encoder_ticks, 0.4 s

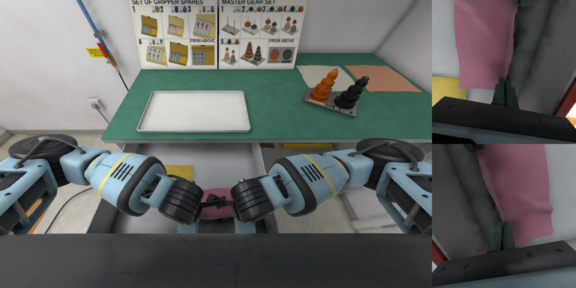R joints 98 26 -101 132 60 -89 20, 286 -73 720, 1 0 -100, 100 -2 1, 2. L joints 99 25 -102 132 61 -88 19, 281 66 722, -1 -1 -100, -100 3 1, 2. Torso joints 346. Base. Head 0 54. Camera 207 0 1236, 58 0 -81, 0 -100 0
3161,2345,898,3554,2728,1032,2275,2,3180,2329,884,3554,2745,1049,2262,2,346,0,0,2048,2047,2667

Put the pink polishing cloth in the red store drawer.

3159,2344,897,3557,2726,1030,2279,12,3178,2329,885,3556,2748,1049,2264,17,346,0,0,2048,2047,2667
